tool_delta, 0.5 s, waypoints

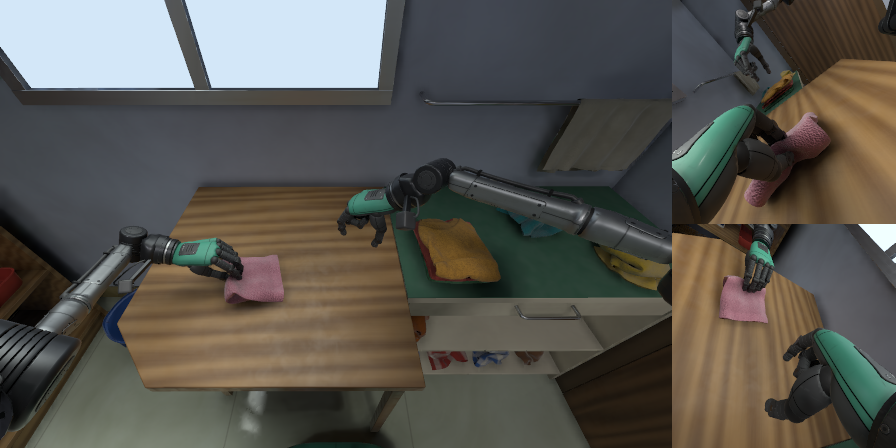R 52 444 409, -6 100 3, -91 -7 41, 39, tips 14 10 124, 15 84 125, 7 43 74, -10 41 66, -22 39 60. L -255 558 379, 52 85 1, -85 52 -2, 4, tips 15 -41 123, 19 -62 127, 3 -59 126, -13 -53 122, -27 -53 109. Base. Head 0 41. Camera 1375, 0 70 71, 100 0 0

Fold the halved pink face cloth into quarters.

R500500500500500500501t500500500i500500500m499500500r500500500l501500500 L500500500500500500531t499522501i503491498m501487499r500483499l499482500 B500500500
